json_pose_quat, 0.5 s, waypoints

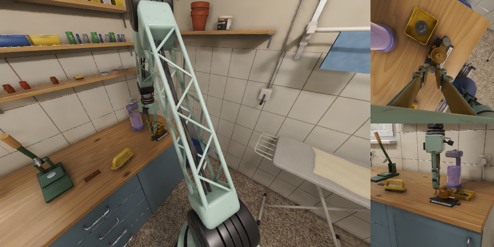R 726 -304 102, 0 0 -100, -94 -35 0, 23. Base. Camera 35 142 713, 51 -63 -58, -78 -63 0
{"arm": {"position": [0.726, -0.304, 0.102], "rotation": [0.001, 0.821, -0.571, -0.002], "gripper": 0.023}, "base": [0.000, 0.000, 0.000]}

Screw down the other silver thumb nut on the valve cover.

{"arm": {"rotation": [0.001, 0.533, -0.846, -0.002], "gripper": 0.000}}
